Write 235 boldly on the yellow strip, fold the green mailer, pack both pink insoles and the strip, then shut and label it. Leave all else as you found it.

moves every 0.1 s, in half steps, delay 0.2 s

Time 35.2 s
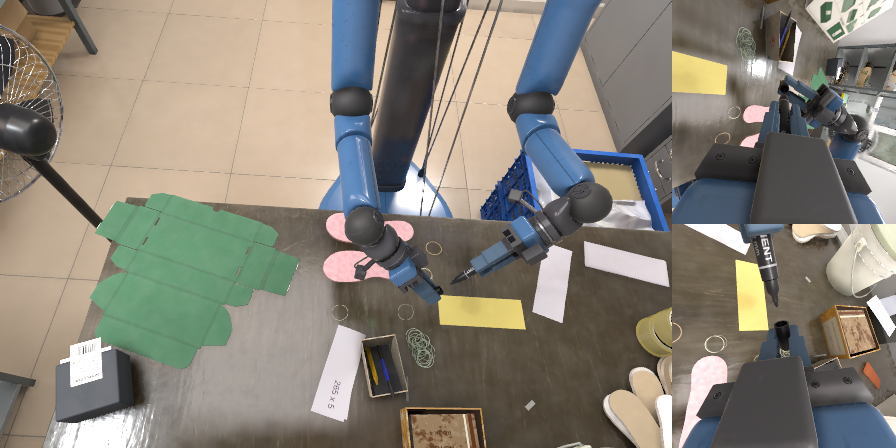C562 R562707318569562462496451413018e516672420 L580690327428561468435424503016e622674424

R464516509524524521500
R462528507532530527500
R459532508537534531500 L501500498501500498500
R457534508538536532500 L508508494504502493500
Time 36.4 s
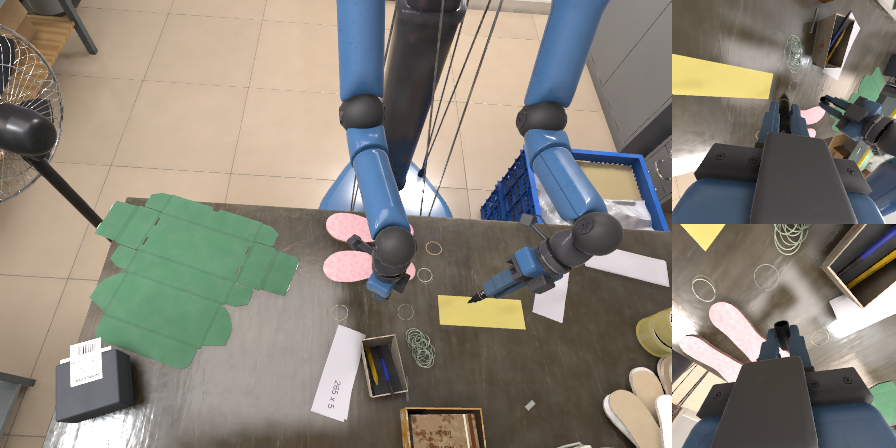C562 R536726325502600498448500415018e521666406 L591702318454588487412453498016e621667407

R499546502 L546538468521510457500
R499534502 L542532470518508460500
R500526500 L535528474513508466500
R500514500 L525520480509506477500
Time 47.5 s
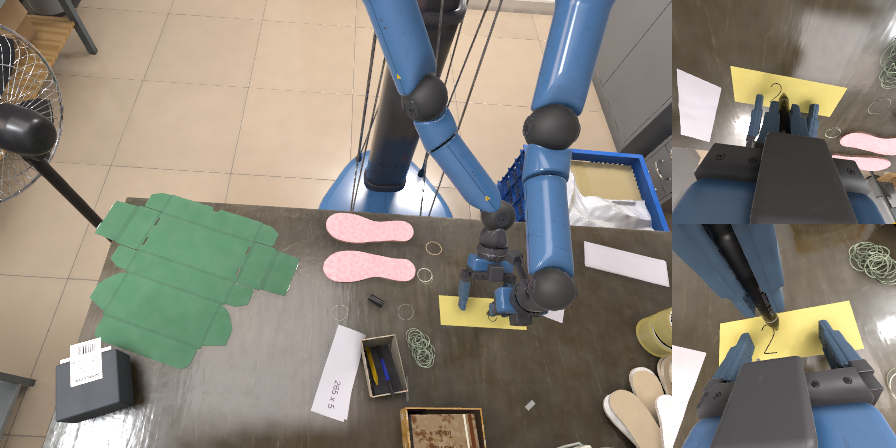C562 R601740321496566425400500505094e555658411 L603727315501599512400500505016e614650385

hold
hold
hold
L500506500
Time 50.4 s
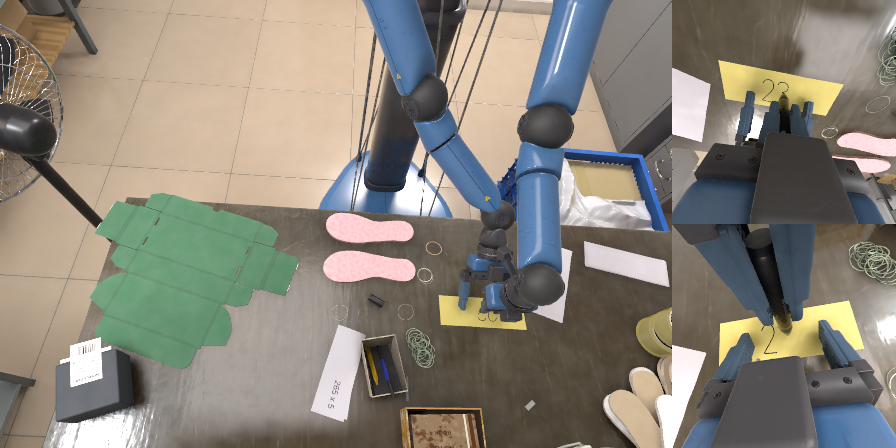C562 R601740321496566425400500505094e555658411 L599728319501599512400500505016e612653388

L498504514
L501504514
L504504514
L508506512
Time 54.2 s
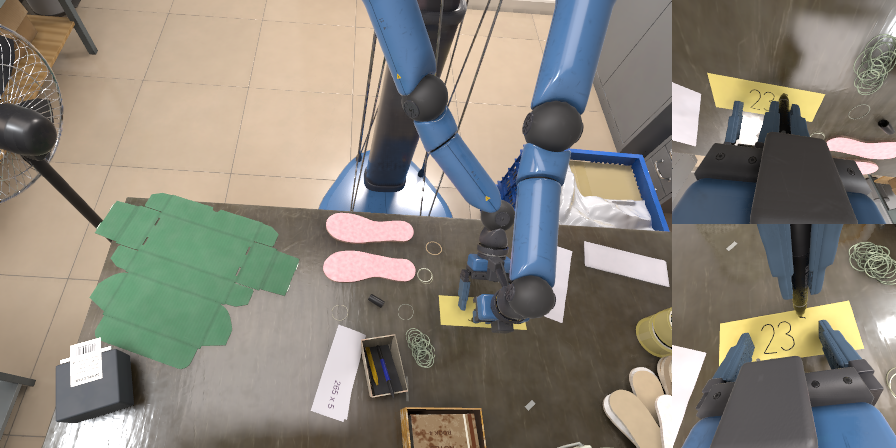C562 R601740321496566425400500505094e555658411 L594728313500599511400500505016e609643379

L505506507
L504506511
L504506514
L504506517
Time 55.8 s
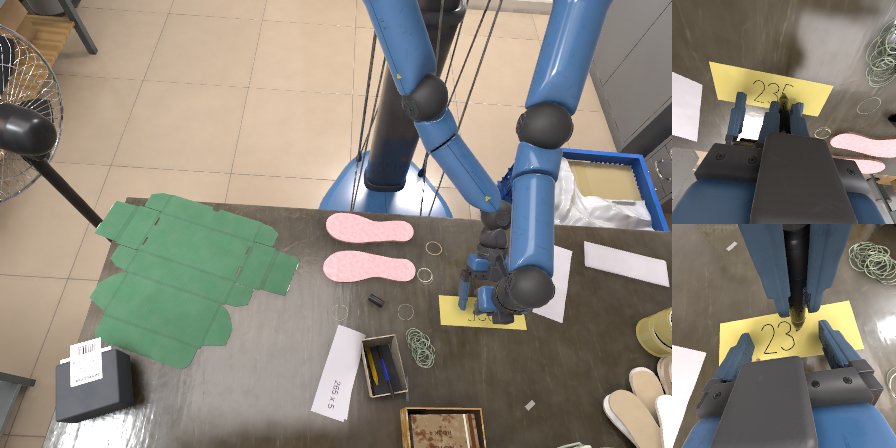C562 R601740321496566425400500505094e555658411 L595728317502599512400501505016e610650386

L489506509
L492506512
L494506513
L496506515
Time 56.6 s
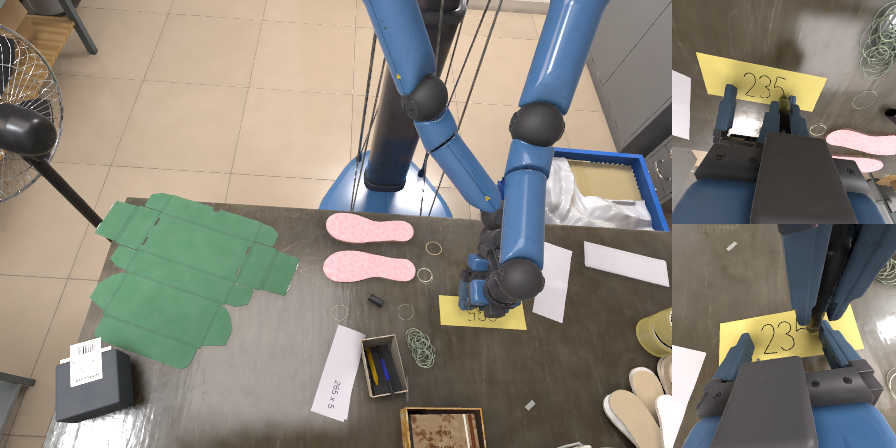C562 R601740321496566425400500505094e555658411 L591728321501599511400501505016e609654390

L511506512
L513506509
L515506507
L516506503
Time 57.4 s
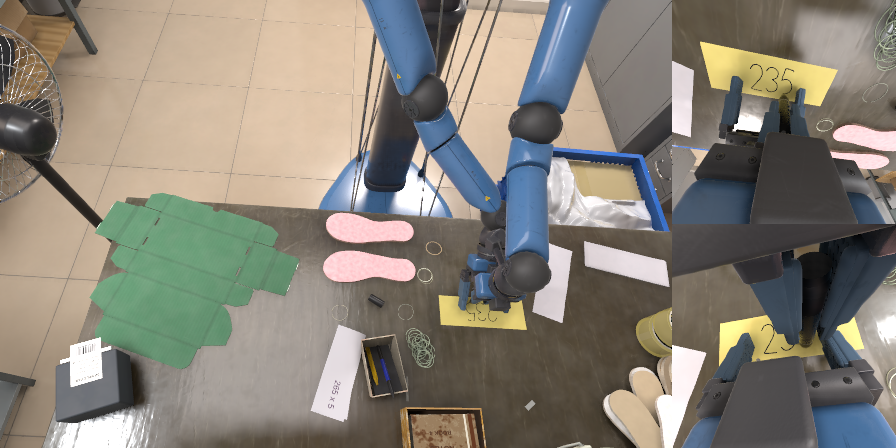C562 R601740321496566425400500505094e555658411 L595728324500599511400500505016e611658394

hold
L505504494
hold
hold
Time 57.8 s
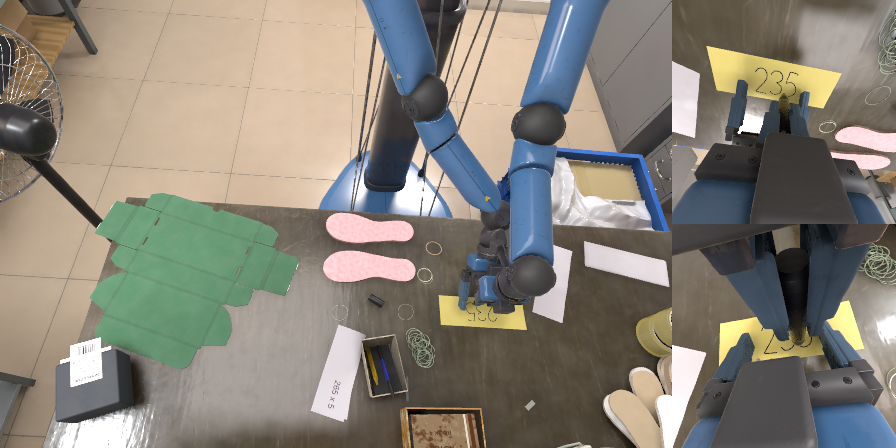C562 R601740321496566425400500505094e555658411 L597728323501599512400500505016e611657393

L504488498
L505472497
L510468488
R496510505 L516472482
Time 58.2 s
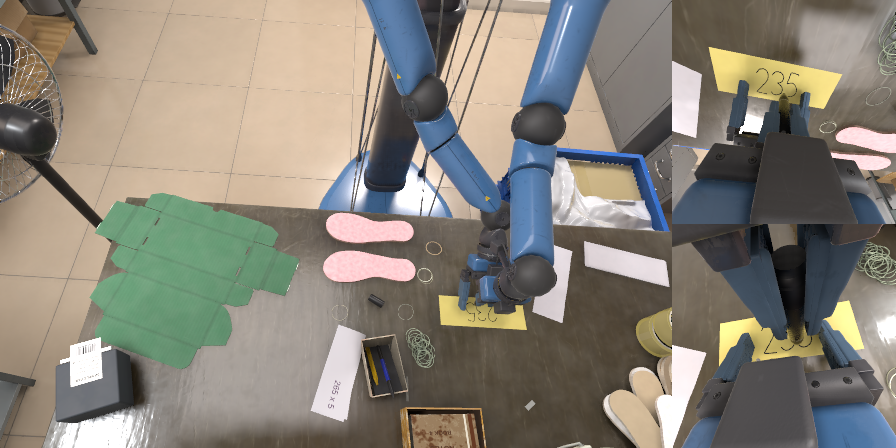C562 R601740321496566425400500505094e555658411 L597727323501599512400500505016e612657393

R497494510 L521474476
R496476517 L521474476
R489452519504496501500 L513472488
R479442524507490504500 L503466497
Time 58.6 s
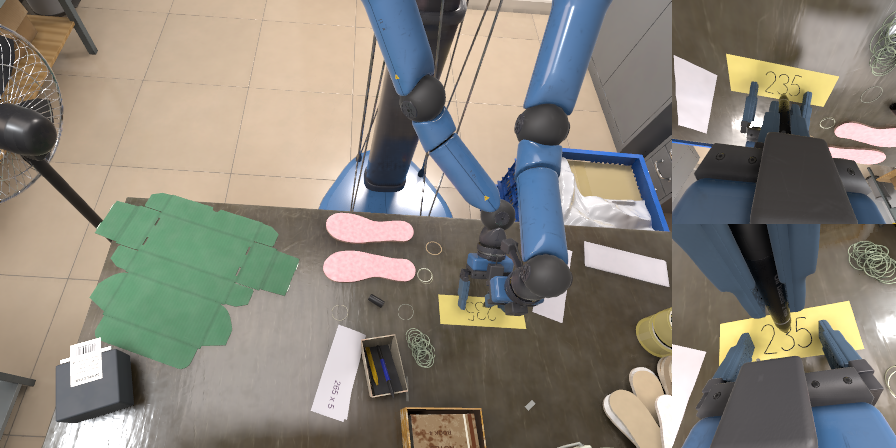C562 R601740322496567426400500505094e553660413 L600720319501599512400500505016e613655391

R466450521510484506500 L499464504497500503500
R455470509516480509500 L496462507496498507500
R449484498518478510500 L496464507495498512500
R449488496518478510500 L496466507495498512500
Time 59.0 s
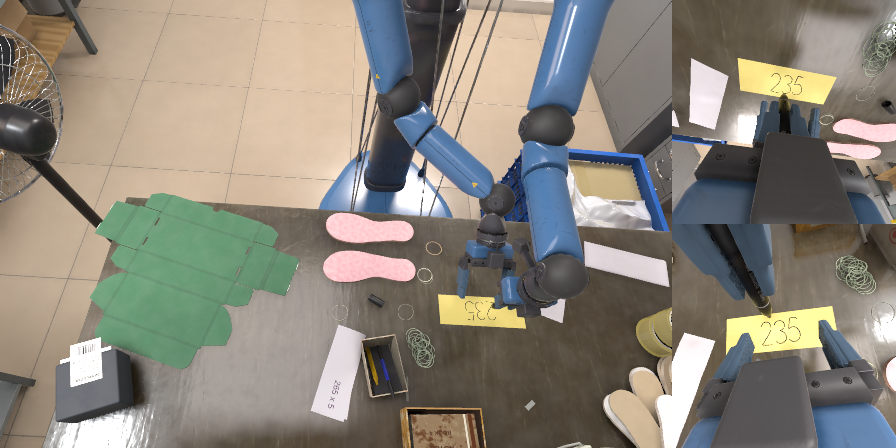C562 R596729326500571429400497498094e542669423 L602713317500599511400499505016e614655390

R437488497522474511500 L494462513492494522500
R415482498530464515500 L488450524483490538500
R399476501534454519500 L486442532478488547500
R395474500536452520500 L483440535476488550500
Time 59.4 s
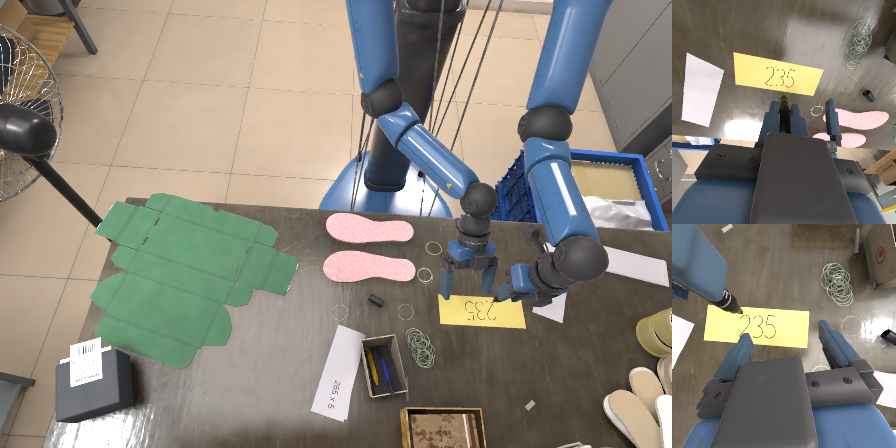C562 R584726326506581441403492479094e533672424 L601705319488599506401488502016e616659395

R393474499536454520500 L484440534474488552500
R392474497537454521500 L487442531477488552500
R390478496537454521500 L488446527478490547500
R389484498537454521500 L489452522482492540500
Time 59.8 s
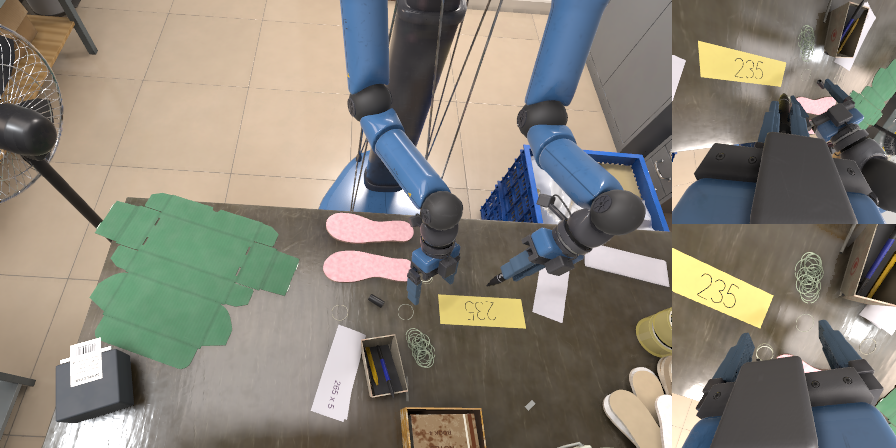C562 R561720326510594467418489444094e526671419 L597692327454588485412453499016e623668410

R408506500533462517500 L492460519486492532500
R440542499521478512500 L494470513489494525500
R469560500509490508500 L495482509493498515500
R489552501505496504500 L499494504
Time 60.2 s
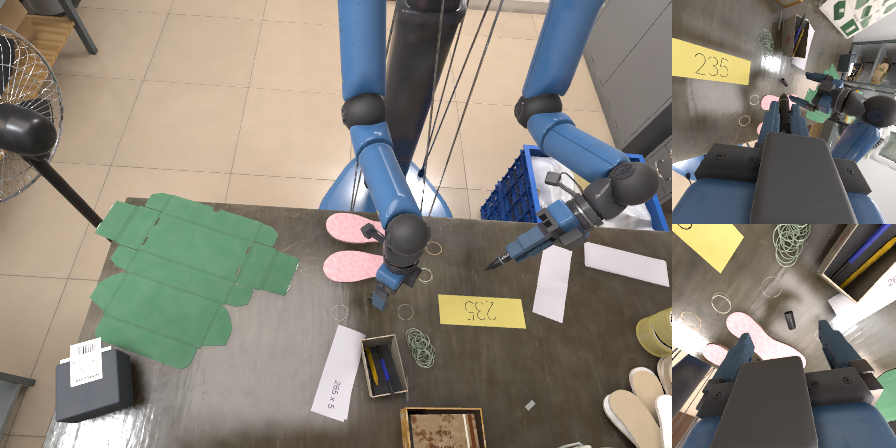C562 R539718326503600495442498418094e523666407 L595681332432567471429429501016e626673422

R497532500
R500514500
hold
hold
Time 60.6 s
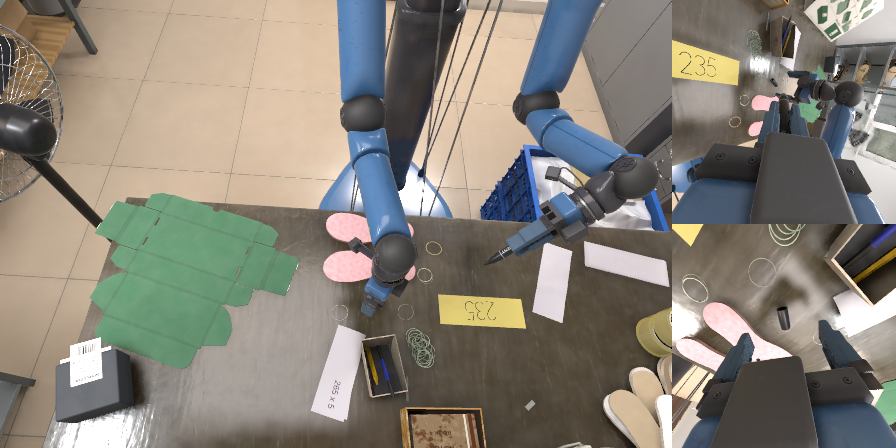C562 R535729326500600501446501416094e522665404 L595679333428562468434425503016e626674425

hold
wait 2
L500498503
hold
L499500502
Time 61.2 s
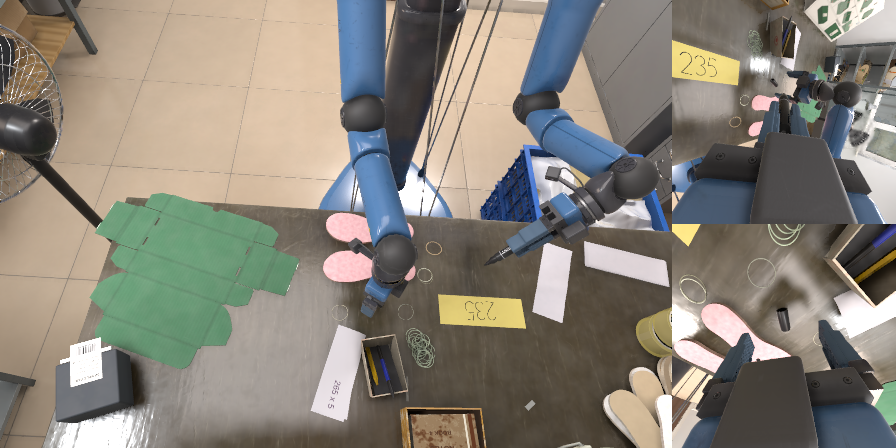C562 R535729326500600501446500416094e522665404 L595679333428562468434425503016e626674425

hold
hold
R497518500500500500460
R496536502500500500460
R497542500498500499460
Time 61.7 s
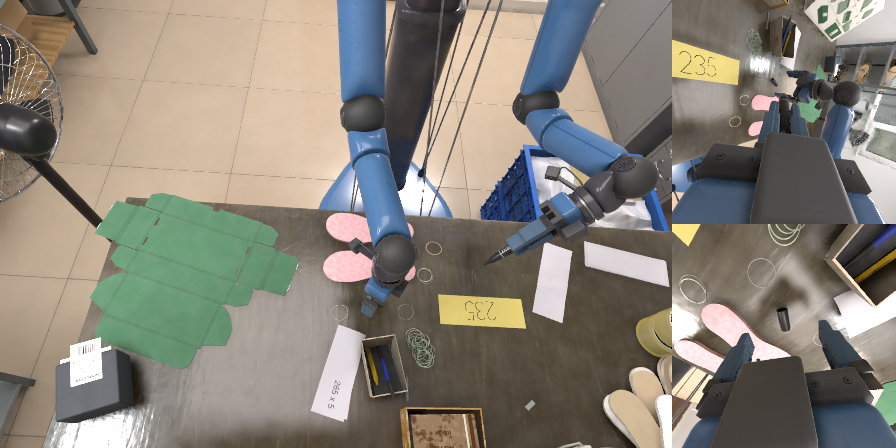C562 R535730326500600500446500416094e522665404 L595679333428562468434425503016e626674425

R497540500498500499463
R499534502
R500526500
R500514500
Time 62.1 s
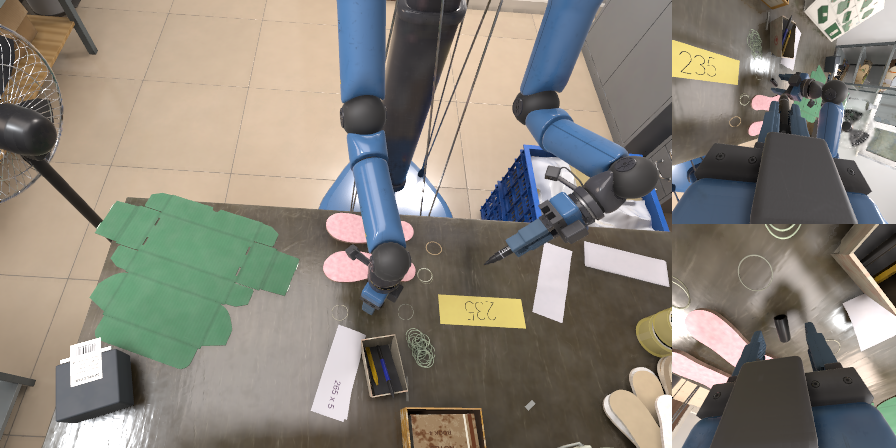C562 R534739326501600500446501416053e522664403 L595679333428562468434425503016e626674425

hold
hold
hold
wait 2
R502500501500500500460
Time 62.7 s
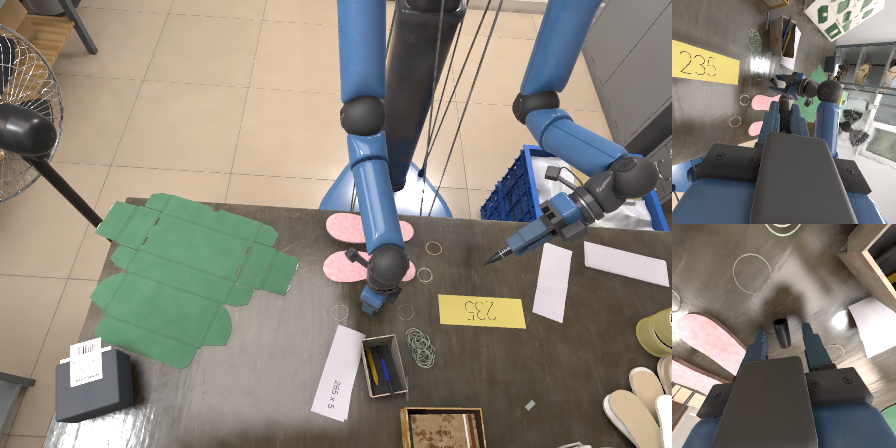C562 R534742326501600500446500416050e522664402 L595679333428562468434425503016e626674425

R502500501500500500460
R500500500500500500460
hold
R500500500500500500463
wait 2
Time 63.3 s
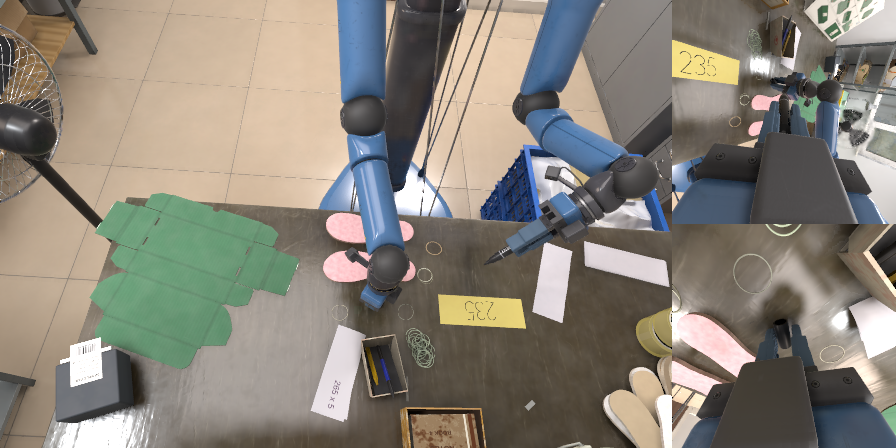C562 R534742326501600500446500416019e522664402 L595679333428562468434425503016e626674425

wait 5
R500478500
R500454500
R500430500
R503416500498498499500
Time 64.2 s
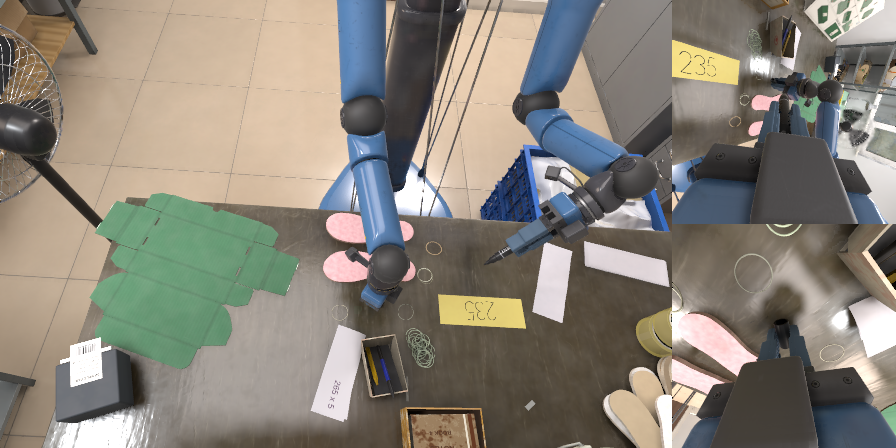C562 R534740326501600500446500416018e522664403 L595679333428562468434425503016e626674425

R519416493486486488500
R534426487474474478500
R544448485466466471500
R551468483463464469500
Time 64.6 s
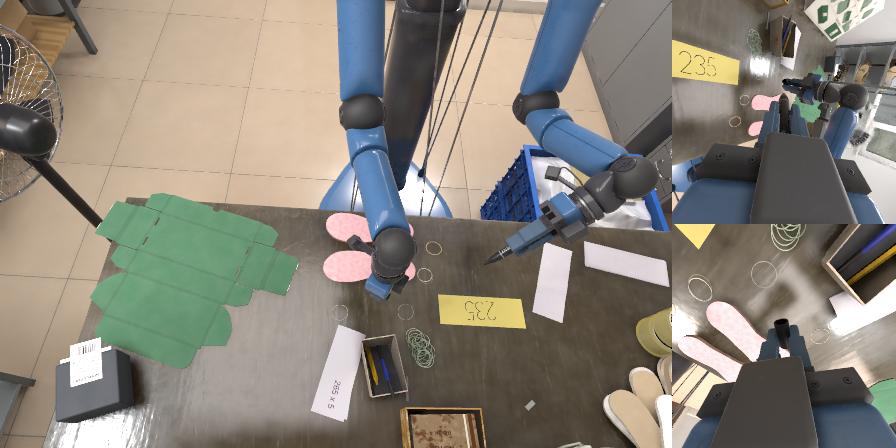C562 R536723325504600495450498413018e521666407 L595679333428562468434425503016e626674425

R554478483462462468500
R553478484460462466500 L498500499
R551476486460464466500 L488510495
R550476487462464468500 L477520491
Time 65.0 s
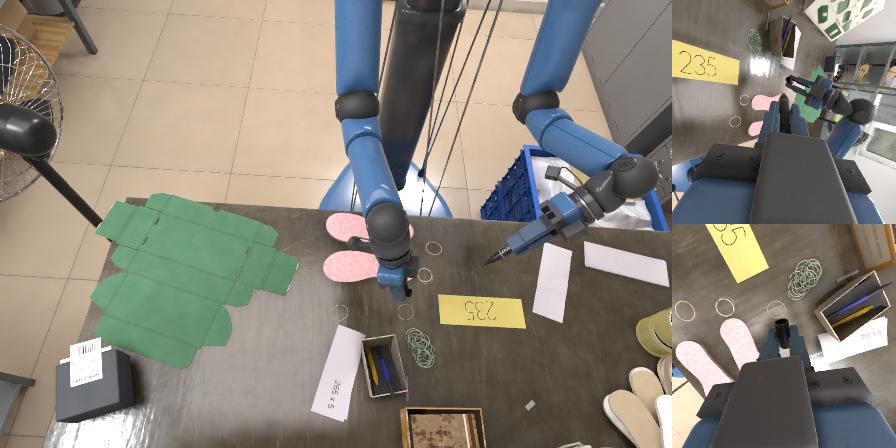C562 R547714322530592474473482405018e519670415 L595679333428562468434425503016e626674425

R543478489466468471500 L465528486
R536482491471474475500 L459534481
R528486495479480482500 L457538479
R520490496485486487500 L459536481
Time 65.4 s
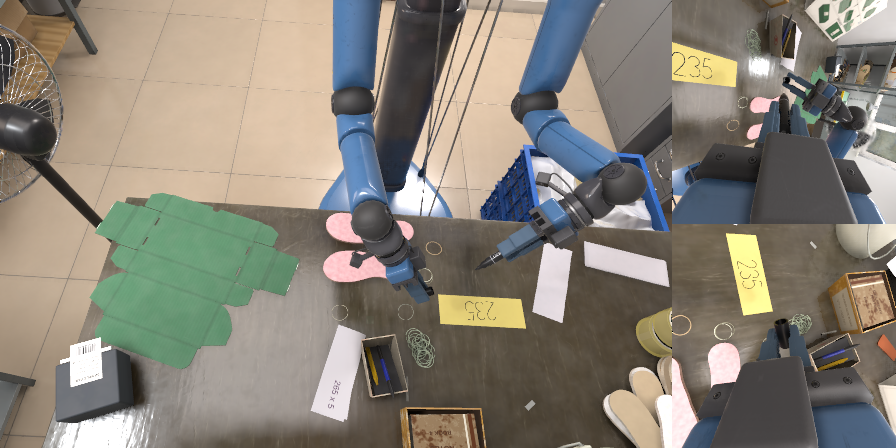C562 R558709319558572463491460409018e517672420 L590683331428562468434425503016e625674425

L465526486
L477518491
L488510495
hold
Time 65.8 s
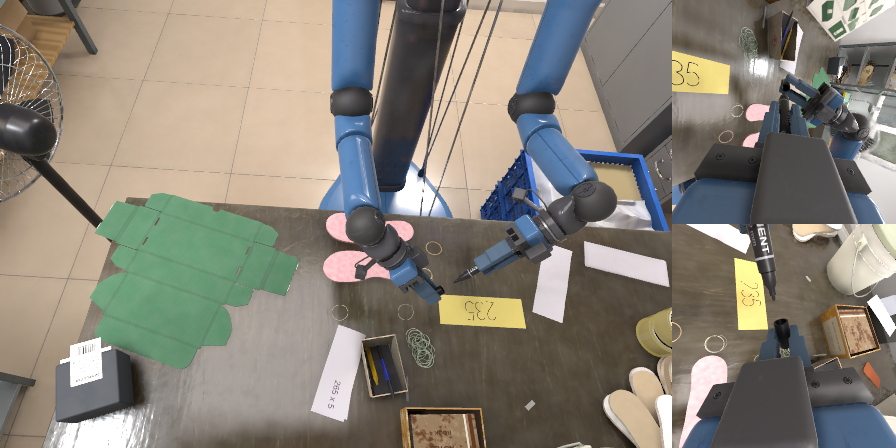C562 R562707318569562462497450413018e516672420 L581690327428562468434425503016e623674424

hold
hold
L493508496
L482514493
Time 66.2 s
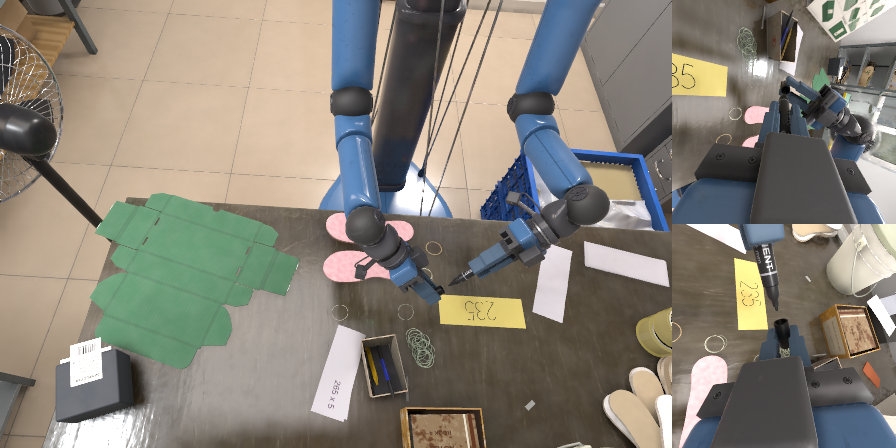C562 R562707318569562462496450413018e516672420 L579692326428562468434425503016e622673423

R500498500 L480516493
L482514493
L488508495
hold
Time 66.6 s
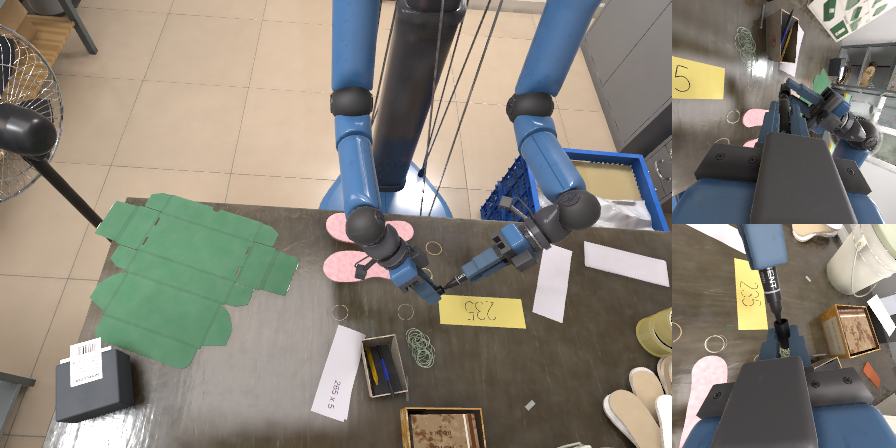C562 R562707318569562462496450413018e516672420 L576695325428562468434425503016e621673423

hold
hold
L496504499
L490510497
L487512494
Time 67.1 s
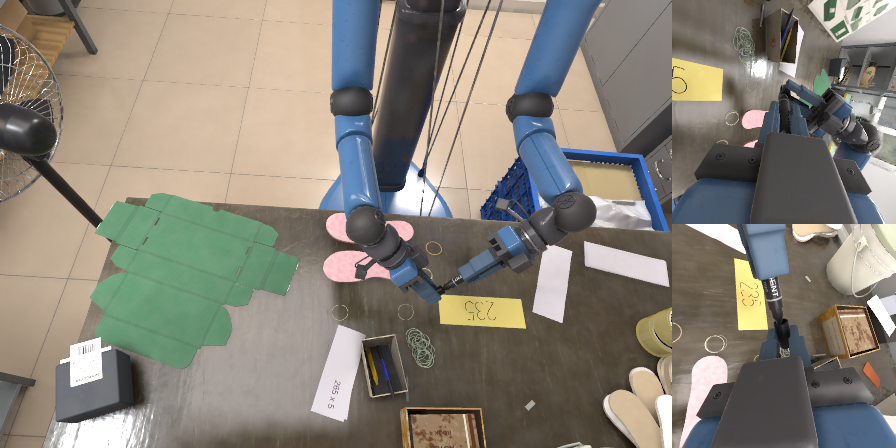C562 R562707318569562462496450413018e517672420 L575696324428562468434425503016e621673422

L487510494
L487510494
L488512495
L488512495500498500500
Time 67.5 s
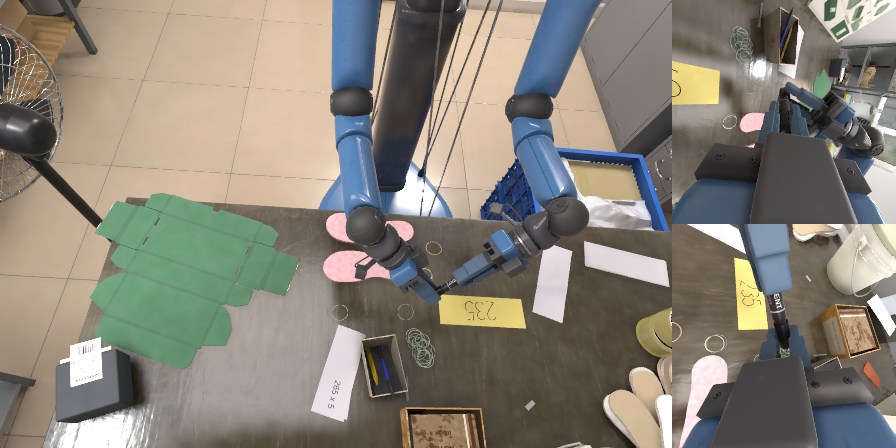C562 R562707318569562462497450413018e517672420 L572698323428561468434425503016e620673421

R503494503500498497500 L487514494
hold
hold
hold
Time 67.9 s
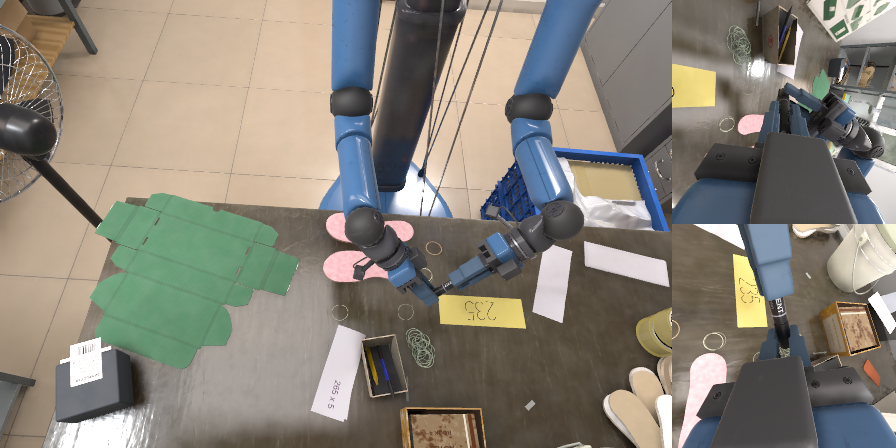C562 R561708317568563461496451413018e516672420 L570699322427561468435424503016e620673420

L494510498500498497534
hold
hold
L494504498
R500500500
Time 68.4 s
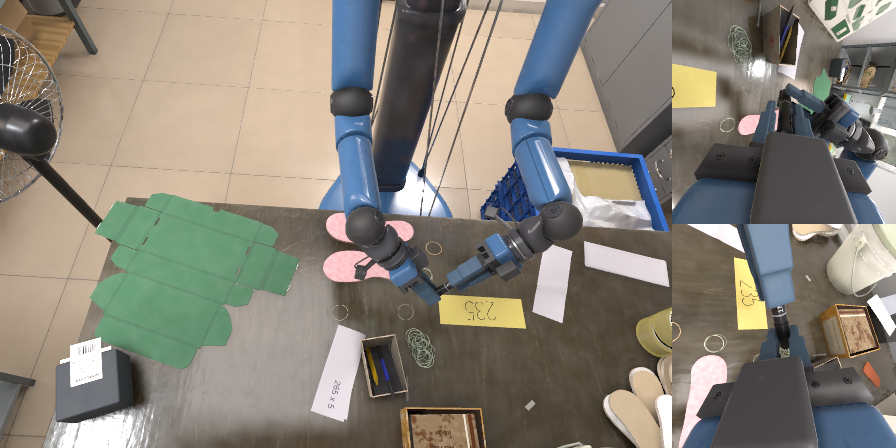C562 R562707318569562462497450413018e516672420 L570700322428561468434425503032e620672420

hold
hold
hold
L509494505
L522482511
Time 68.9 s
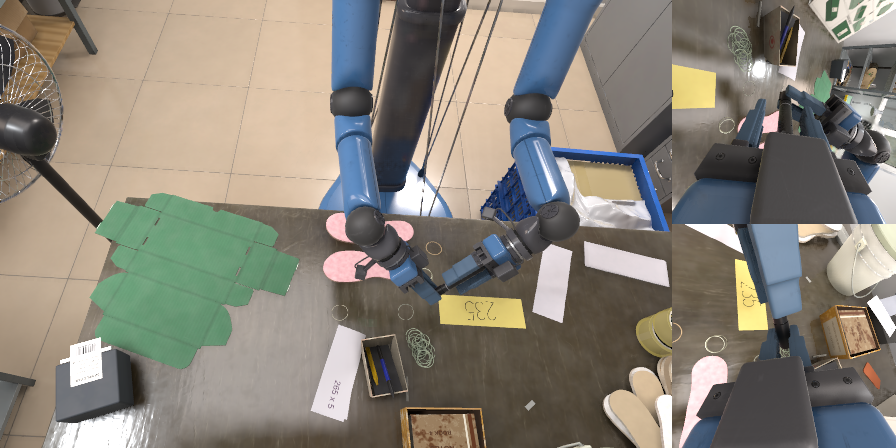C562 R562707318569562462497450413018e516672420 L569700322428562467434425503050e619672420

R490508497 L540466518
R475520492 L556452524
R458534493507500511500 L553466518498502487500
R441546502517502530500 L536502501496506462500
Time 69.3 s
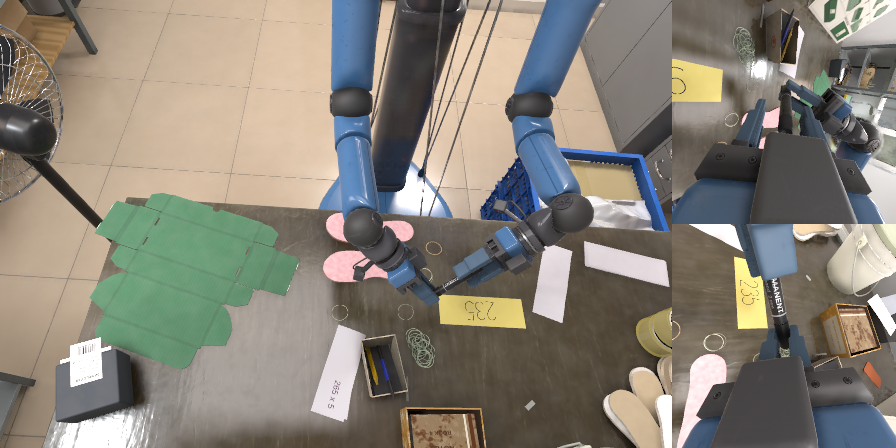C562 R561709317569561462497450413018e516672420 L576695325428562467434425503050e621673422

R430550511526504543500 L520532483494510445500
R425552520531506553500 L509546474492510441500
R422550523535506558500 L505550473492510441500
R423548526536506560500 L504548474491510440500
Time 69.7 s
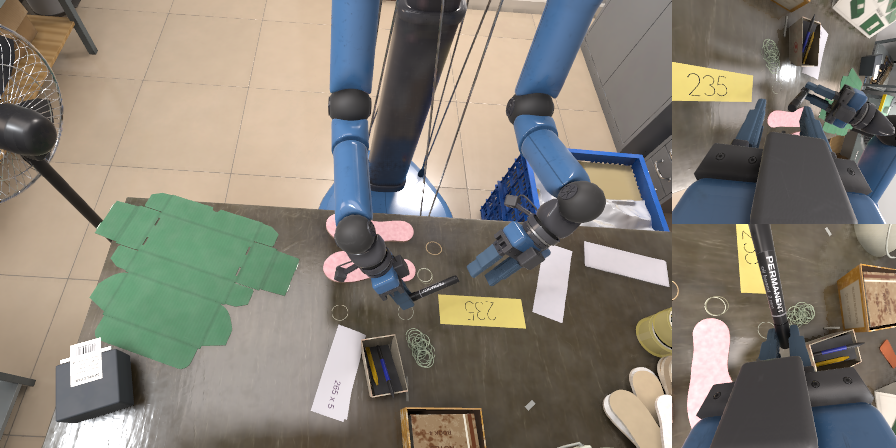C562 R547719318552581471505463407018e515671416 L583697324448579468415448509050e621673421

R428546526534506555500 L505542475493508444500
R437546522528504547500 L504536477493506452500
R453546518520504535500 L503528481494506461500
R475546511510502519500 L502520488495504472500
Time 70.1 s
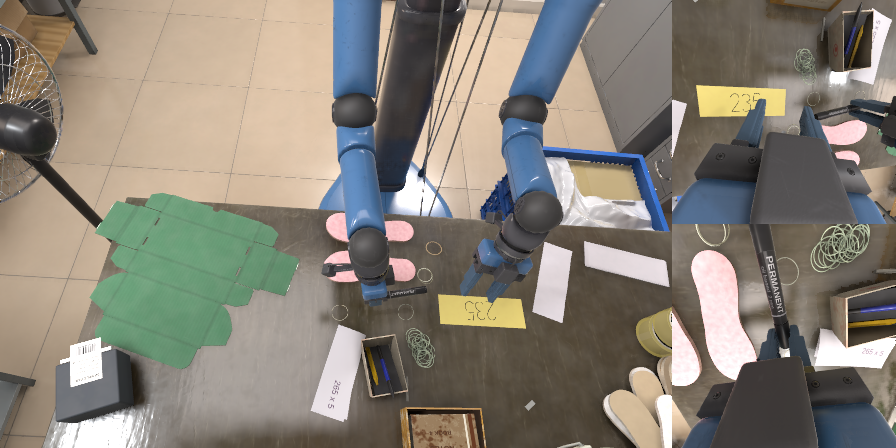C562 R531730324513599493511492401018e517667408 L584707318483592465402488517050e614670415

R492540504504500508500 L501512496497502485500
R499532502 L501504498498500493500
R502522501
L500498500500500500500
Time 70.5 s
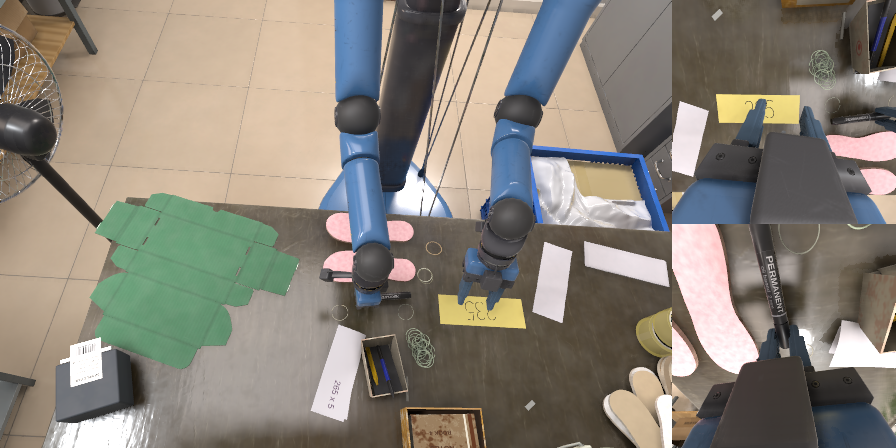C562 R526739325500600500510500400018e519665403 L585711316499593463402507520050e610669413

hold
hold
hold
R500500500500500500527 L481494497500502503495
L457490495
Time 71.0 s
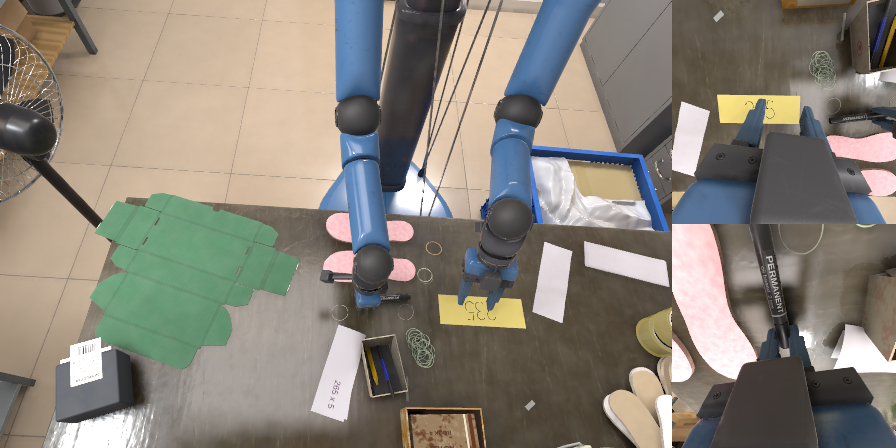C562 R526741325500600500510500400018e519664403 L585711316499593463402507520050e610669413

L432484490500504503500
R500496500 L415482488500506506500
R500478500 L409480486502506507500
R499458502 L417480487500504506500
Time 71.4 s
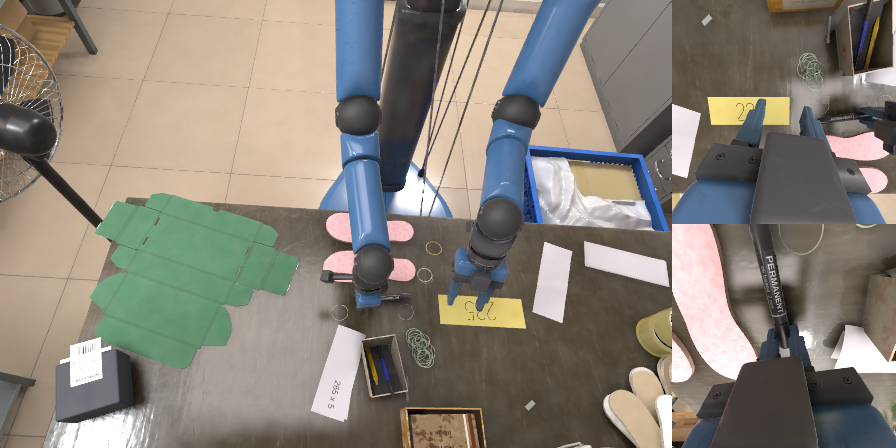C562 R526741325500600500510500400023e519664403 L576709314497593463403505522050e607667410

R497434500498506499500 L437482491500504506500
R498422499497516497500 L457488495
R496438499494534495500 L479494497
R490460499494552492500
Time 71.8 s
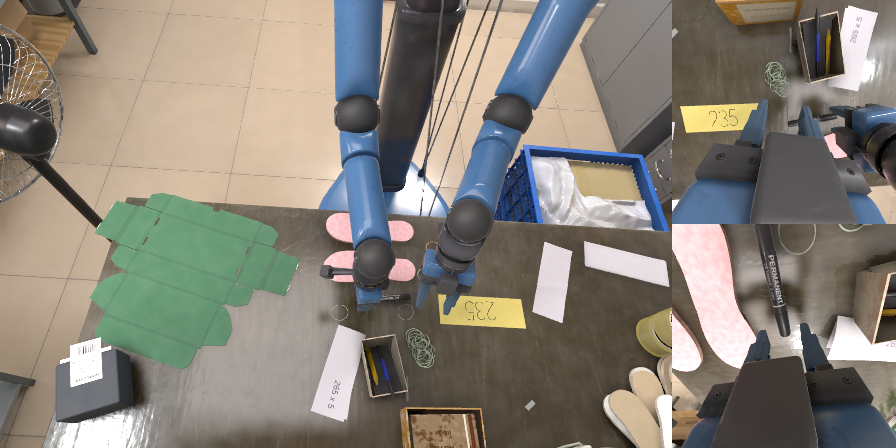C562 R526732325500600499508499400045e519666405 L558705312492593464403501525045e599662404

R487472497492560491500 L500500500
R487476494489560491500
R485478496489560491500
R487476497489560491500
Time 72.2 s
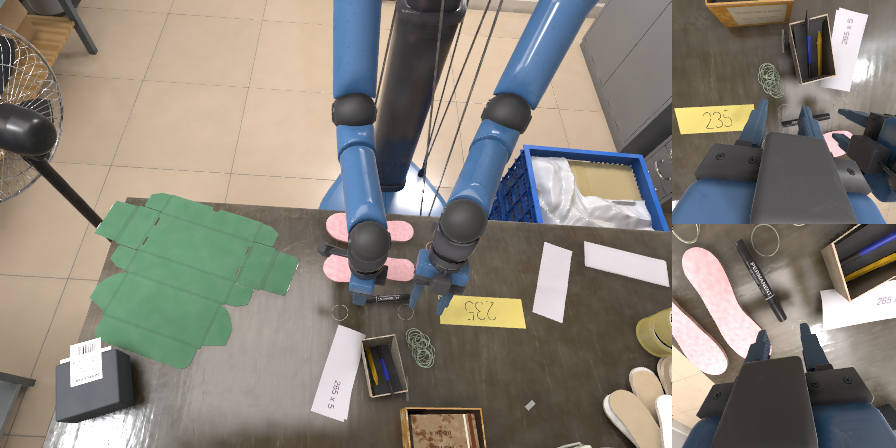C562 R524722325504600493473494404045e517668409 L556704311491593464403501526045e598661403

R487476497489560491500
R485474496489560491500
R484476497489560491500
R484476497489560491500
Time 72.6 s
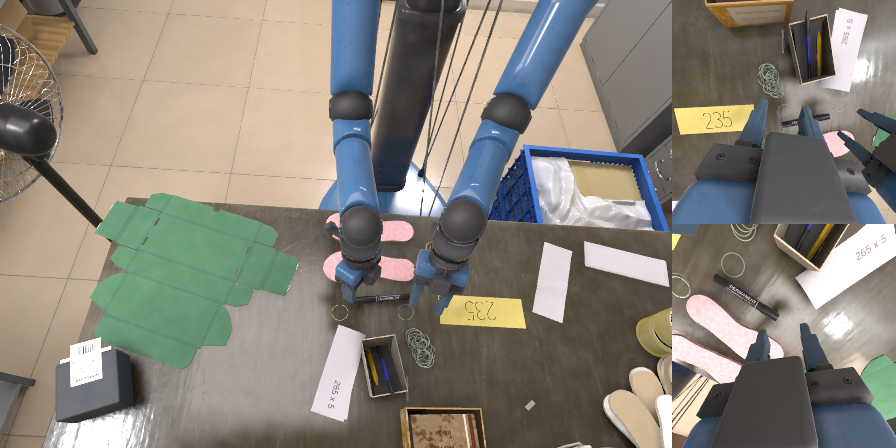C562 R521717324506598482433491427045e516670413 L556705311491593464403500526045e598661403

R484476497489560491500
R484474497489560491500
R484474497489560491500
R486476498489558491500
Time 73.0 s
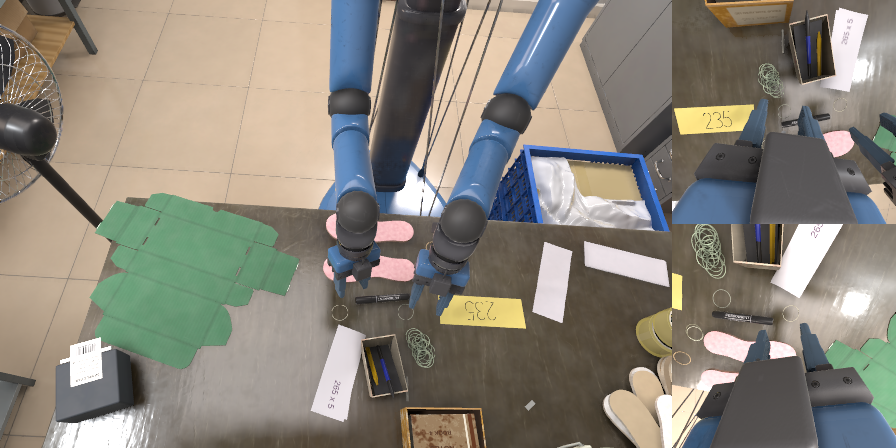C562 R518711323502596472407492465045e515671418 L556705311491593464403500526045e598661403

R486480498490550494500
R488482498491542495500
R491486498494532495500
R493490499495522496500
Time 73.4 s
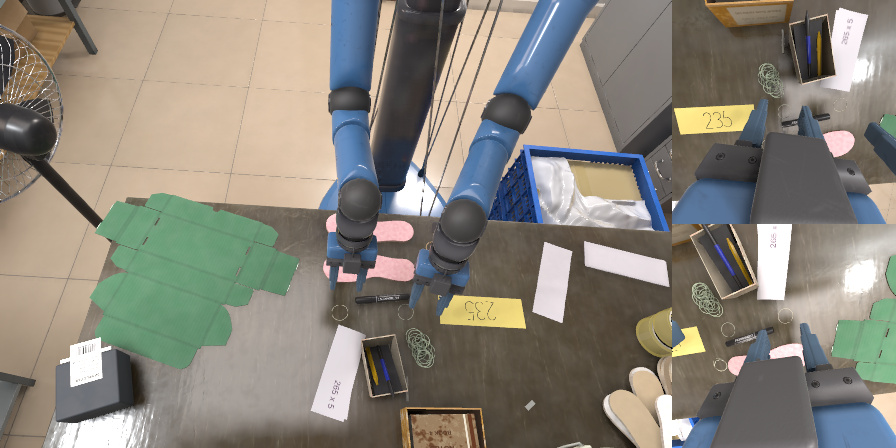C562 R514706323494594465400497508045e515672420 L556705311491593464403500526045e598661403

hold
R499498502500502500500
hold
R500500500
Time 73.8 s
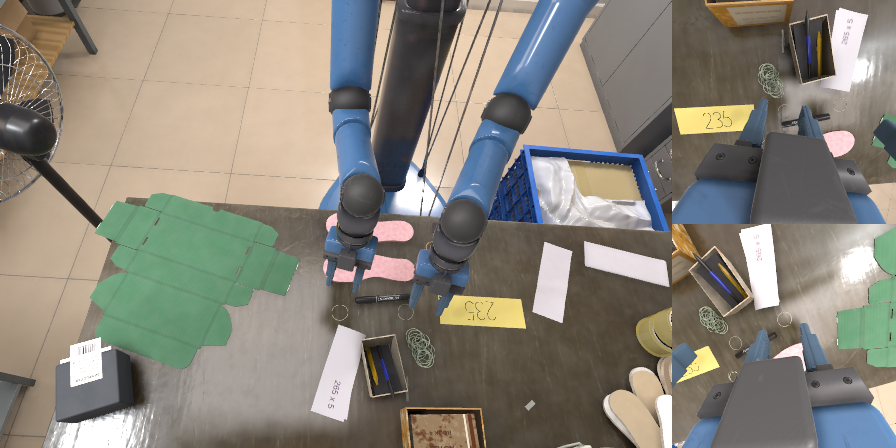C562 R513704322491593463403500525045e516672420 L556705311491593464403500526045e598661403

hold
B499497500
B498492499
B497486499
B496480499
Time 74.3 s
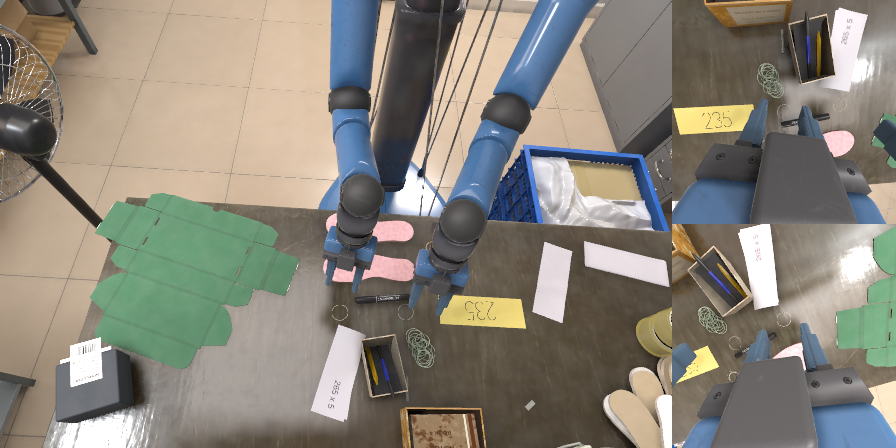C562 R512704323490593464403500525045e515672421 L555705311491593464403500526045e598661403

B495475498
B493470498
B492465498
B492461497
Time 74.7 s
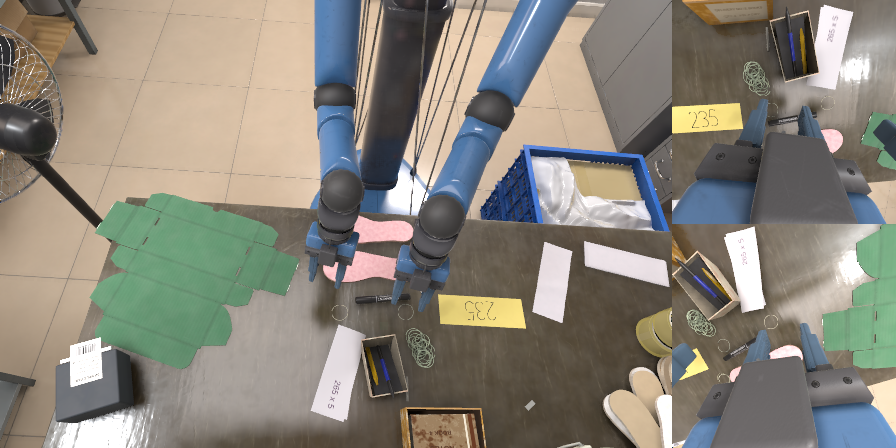C562 R502704325490593464403500526045e507672423 L545705313490593464404500526045e589661404

B491458497
B490455497
B489451496
B489449496
